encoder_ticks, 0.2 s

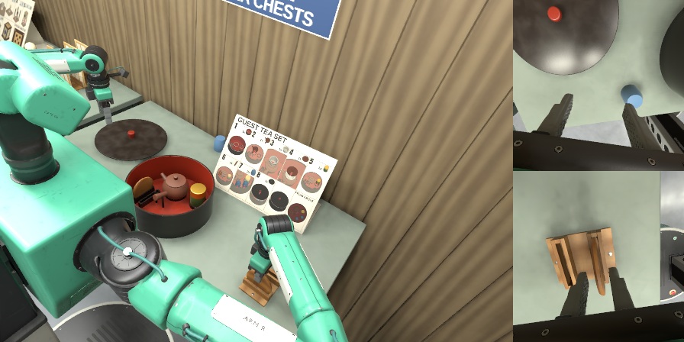R joints 101 86 -113 135 -98 81 -41, 374 -380 97, 0 1 -100, -100 -1 0, 28. L joints 103 78 -92 123 98 -97 26, 445 390 230, 0 -1 -100, -34 -94 0, 66. Torso joints 624. Base. Camera -119 -559 929, 67 35 -66, 57 -81 15
3201,3023,763,3584,937,2966,1585,28,3224,2937,1001,3445,3166,941,2339,66,624,0,0,2048

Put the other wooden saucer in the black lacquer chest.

3185,3020,756,3580,920,2949,1587,28,3224,2937,1001,3445,3166,941,2339,66,624,0,0,2048
